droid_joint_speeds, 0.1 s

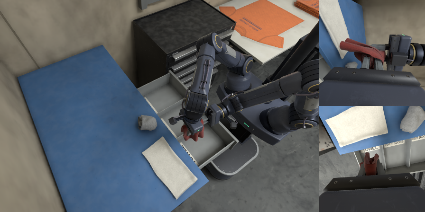R joints -6 51 35 61 -43 87 -132, 565 -47 1052, 0 0 -100, -14 -99 0, 21. L joints -47 42 -8 119 -139 59 55, 531 -43 1077, 97 -14 -18, 16 -13 98, 12. Torso joints 530. Base. Camera 905 190 1836, -33 -45 -83, -83 56 2

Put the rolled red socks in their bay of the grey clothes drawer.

[0.01, 0.01, 0.00, 0.00, 0.01, -0.01, 0.00, 0.90, 0.00, 0.00, 0.00, 0.00, 0.00, 0.00, 0.00, 0.89, 0.000, 0.000, 0.000, 0.00]
